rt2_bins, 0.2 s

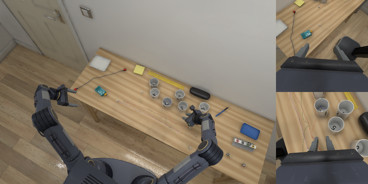R 583 -281 101, 27 49 -83, 87 -50 -1, 26. L 451 440 242, 30 -53 -79, -87 -50 0, 88. Camera 60 -153 1502, 39 15 -91, 29 -96 -4

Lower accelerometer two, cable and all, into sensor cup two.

0 108 97 124 141 119 135 195 128 128 128 128 128 128 50
